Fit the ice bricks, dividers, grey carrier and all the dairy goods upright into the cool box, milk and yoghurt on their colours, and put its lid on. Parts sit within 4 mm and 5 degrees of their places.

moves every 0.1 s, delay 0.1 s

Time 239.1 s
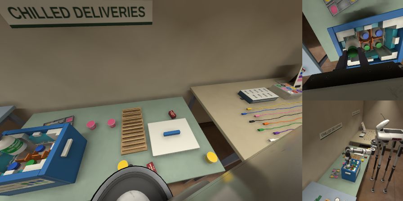C544 R345595297498600501599502517031e407556233

R500504500
hold
hold
hold
R499506501
R498516501
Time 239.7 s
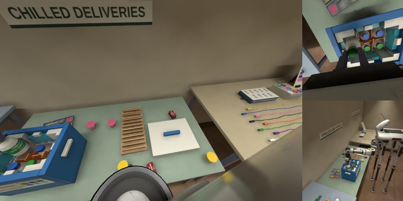C544 R345597297498600501599502517031e406558232

R499528501
R500535500
R501540500
R500541500
R500540500
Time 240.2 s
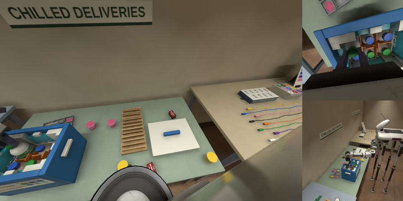C544 R344614297498600501599502517031e405565230

R501536500
R501526500
R500516500
R500508500
R500503500500500500510
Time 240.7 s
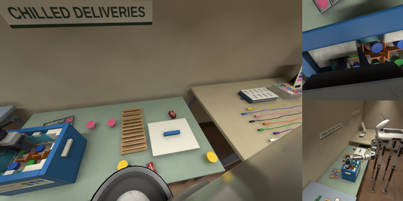C544 R344629297498600501599501517031e405573229

R500502500500500500508
R500501500
hold
hold
hold
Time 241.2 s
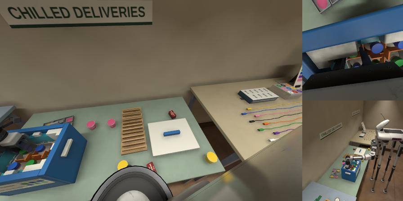C544 R344629297498600501599501517039e405574229

hold
hold
R500489500
R500477500
R499462500
R500453500
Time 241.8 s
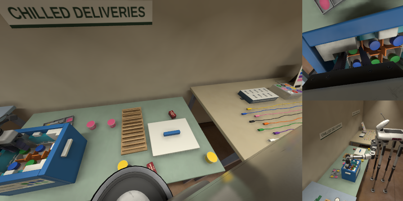C544 R344623297498600501599502517039e405571229

R502454502
R507463505500501500500
R518476514500505500500
R532486524500511500500
R541493531500521499500
